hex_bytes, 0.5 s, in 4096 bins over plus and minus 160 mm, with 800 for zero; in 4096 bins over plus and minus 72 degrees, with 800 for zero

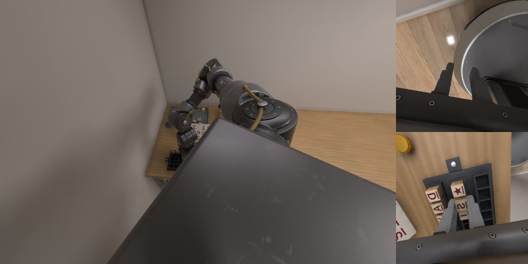R -50 679 333, 0 100 0, -7 0 -100, 19. L -154 1092 -277, 0 100 -1, 53 0 85, 30. Base. Head -58 53. Camera 1572, 0 79 61, 100 0 0

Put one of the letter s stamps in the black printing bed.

8007FE847800800800EB7800800800800800800BA3800800800800800
